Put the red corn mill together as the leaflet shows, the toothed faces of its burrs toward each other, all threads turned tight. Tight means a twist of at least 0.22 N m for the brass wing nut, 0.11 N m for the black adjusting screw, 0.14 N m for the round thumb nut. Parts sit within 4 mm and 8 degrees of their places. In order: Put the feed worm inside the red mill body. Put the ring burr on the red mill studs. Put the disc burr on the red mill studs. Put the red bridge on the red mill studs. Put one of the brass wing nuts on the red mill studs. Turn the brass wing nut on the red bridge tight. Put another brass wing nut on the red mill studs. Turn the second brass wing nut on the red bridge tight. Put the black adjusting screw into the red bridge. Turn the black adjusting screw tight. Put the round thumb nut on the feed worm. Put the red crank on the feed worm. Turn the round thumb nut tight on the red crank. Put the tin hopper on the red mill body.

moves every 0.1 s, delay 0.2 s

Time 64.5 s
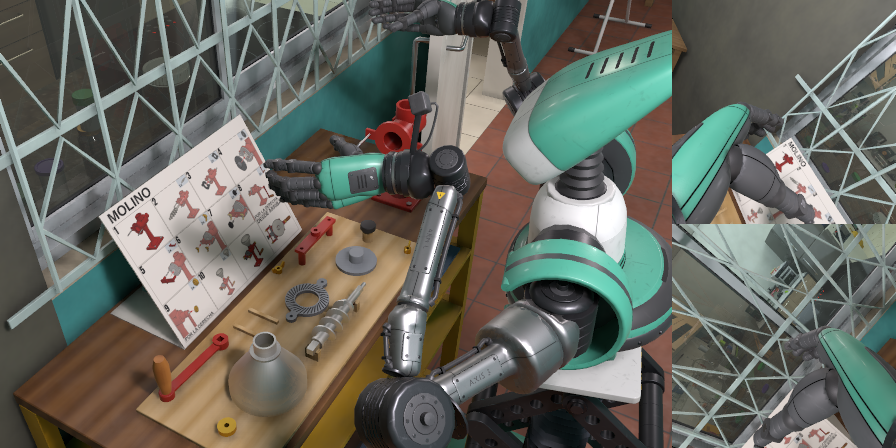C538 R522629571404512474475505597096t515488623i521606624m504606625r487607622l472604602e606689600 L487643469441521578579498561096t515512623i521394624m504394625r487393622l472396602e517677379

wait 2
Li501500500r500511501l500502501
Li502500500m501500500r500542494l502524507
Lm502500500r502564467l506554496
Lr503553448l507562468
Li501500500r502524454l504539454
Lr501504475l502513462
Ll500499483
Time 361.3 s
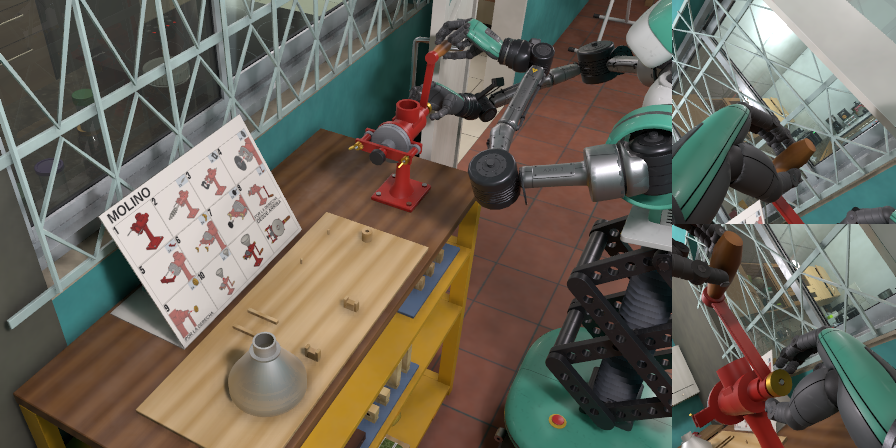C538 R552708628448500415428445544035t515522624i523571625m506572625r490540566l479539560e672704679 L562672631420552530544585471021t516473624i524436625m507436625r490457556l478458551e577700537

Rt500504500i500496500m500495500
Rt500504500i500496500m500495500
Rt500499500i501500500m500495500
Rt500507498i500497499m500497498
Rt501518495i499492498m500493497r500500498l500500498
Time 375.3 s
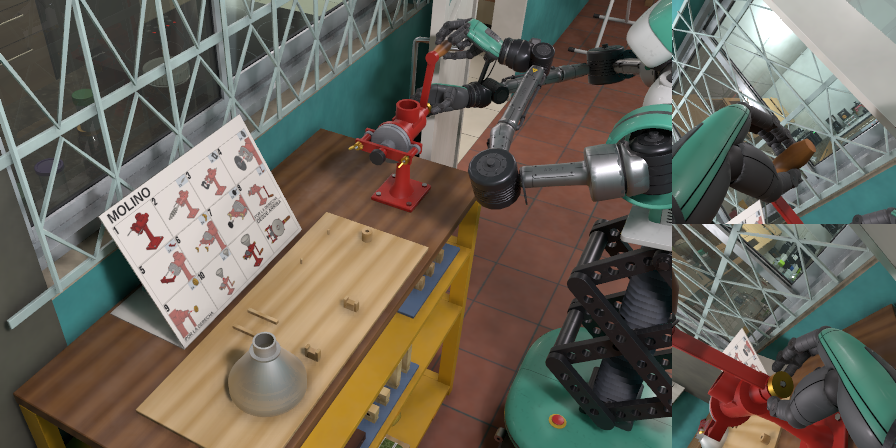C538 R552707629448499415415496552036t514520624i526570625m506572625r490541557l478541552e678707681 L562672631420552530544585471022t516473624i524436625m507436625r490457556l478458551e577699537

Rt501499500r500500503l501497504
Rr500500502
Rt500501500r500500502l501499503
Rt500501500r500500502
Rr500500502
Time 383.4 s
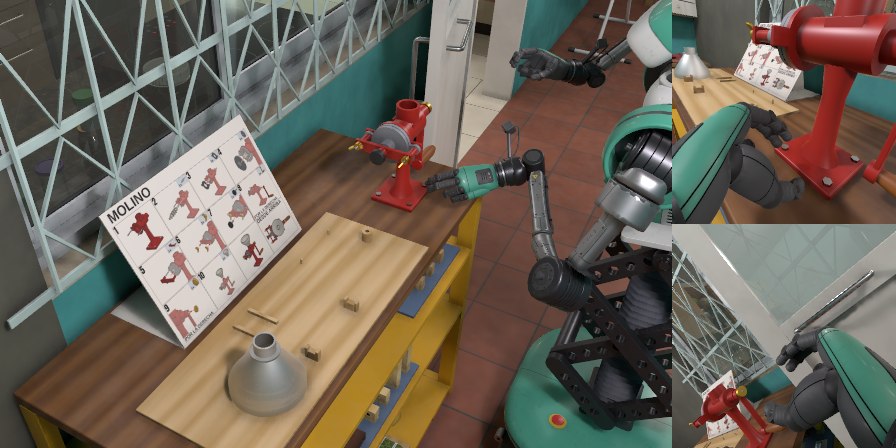C538 R621703670429500430434465567046t515516624i524577625m506578625r490540566l479539560e729657680 L560743591434561543570529566046t515484624i524423626m506423625r490460566l478461560e610742504

L490500473515488493500
L489499471515488494500
L487498470515488494500
L484495467515487495500e518504490
L481491462515487495500e518504490
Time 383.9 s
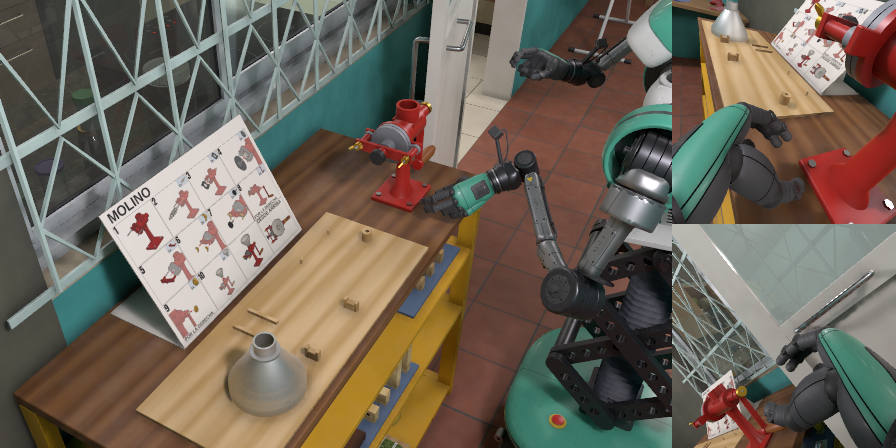C538 R621703670429500430434465567046t515516624i524577625m506578625r490540566l479539560e729657680 L555743578432557546556501583046t515484624i524423626m506423625r490460566l478461560e616743498

L477486458514488497500e513500486
L474480456511489499500e505495483
L471474456507492502500e499491483
L471470459504495504500e496489482
L470466463500498507500e493487481
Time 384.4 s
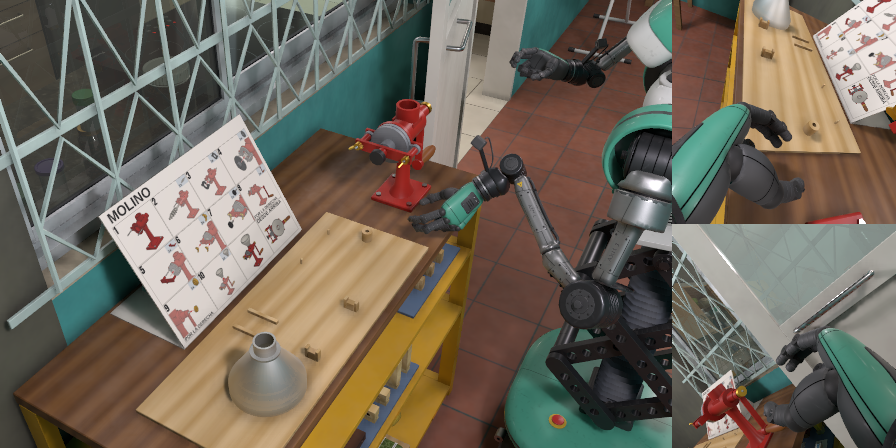C538 R621703670429500430434465567046t515516624i524577625m506578625r490540566l479539560e729657680 L541735556425550544537477590046t515484624i524423626m506423625r490460566l478461560e621742490

L470462467497501509500e492485480
L470460469495503510500e492483479
L471458472494505511500e492482479
L473458475494506510500e493482481
L476462479494506509500e493484485
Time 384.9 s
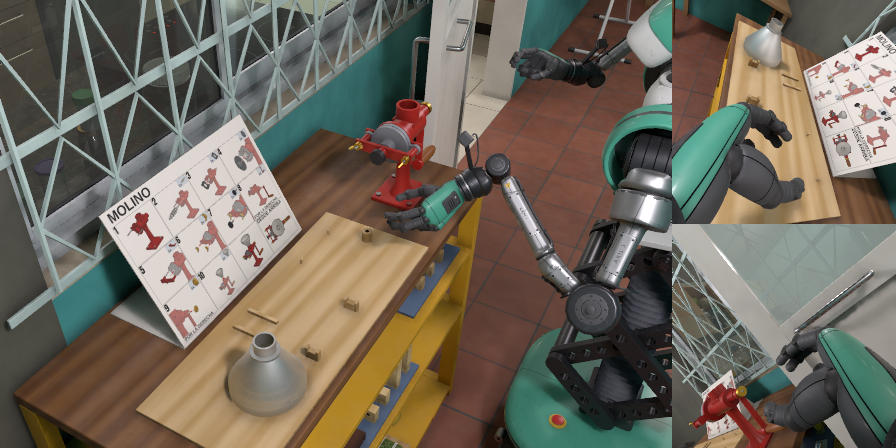C538 R621703670429500430434465567046t515516624i524577625m506578625r490540566l479539560e729657680 L526715539420540544542486590046t515484624i524423626m506423625r490460566l478461560e617734480

L480467484495505508500e494486489
L485475488496504506500
L490483492
hold
L499498499500500501500
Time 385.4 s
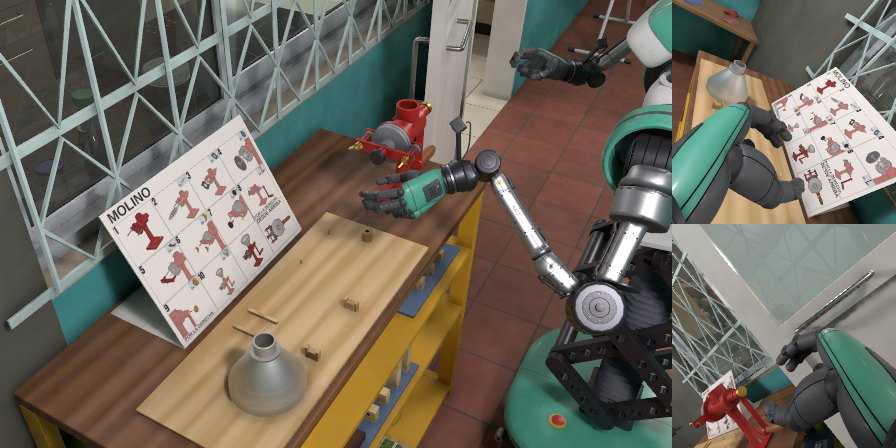C538 R621703670429500430434465567046t515516624i524577625m506578625r490540566l479539560e729657680 L516701532419535548551499586046t515484624i524423626m506423625r490460566l478461560e614728475

hold
hold
hold
B500503501
B500511502
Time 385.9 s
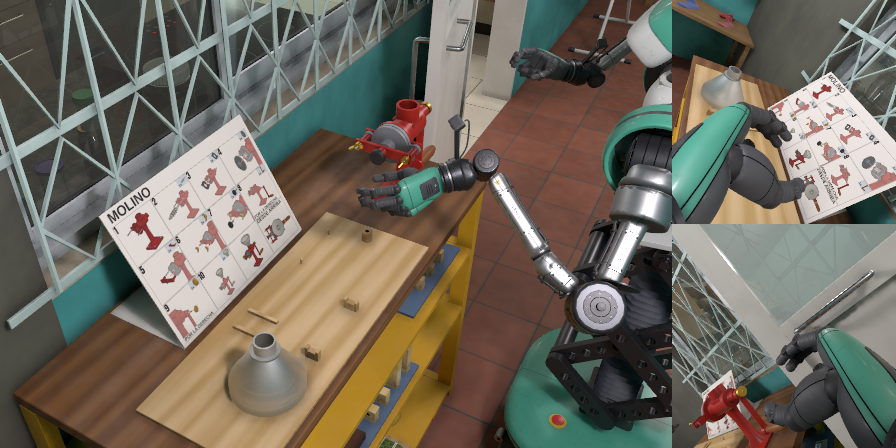C538 R621703670429500430434465567046t515516624i524577625m506578625r490540566l479539560e729657680 L516700532419534548551499586046t515484624i524423626m506423625r490460566l478461560e615728475

B499523505
B498534508
L498502495 B498544510
B498551511
B498555512
